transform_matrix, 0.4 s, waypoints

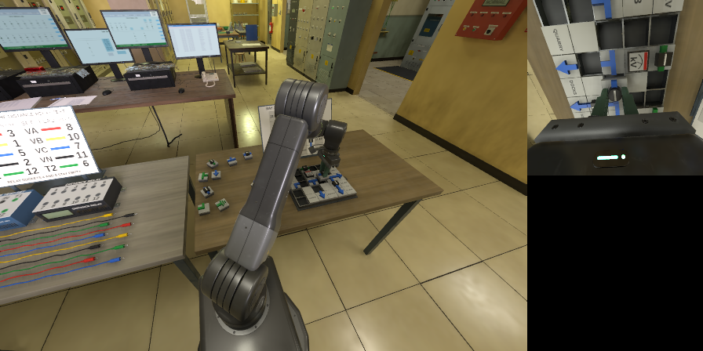R 448 -484 879, -1 0 -100, 100 -2 -1, 23. Base. Head -16 43. Camera -89 -26 1469, 70 -20 -69, -28 -96 0
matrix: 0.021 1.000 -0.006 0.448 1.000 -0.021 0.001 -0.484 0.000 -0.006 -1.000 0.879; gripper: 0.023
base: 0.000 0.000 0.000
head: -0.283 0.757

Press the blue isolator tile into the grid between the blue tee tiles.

matrix: 0.021 1.000 0.001 0.448 1.000 -0.021 -0.001 -0.486 -0.001 0.001 -1.000 0.858; gripper: 0.000
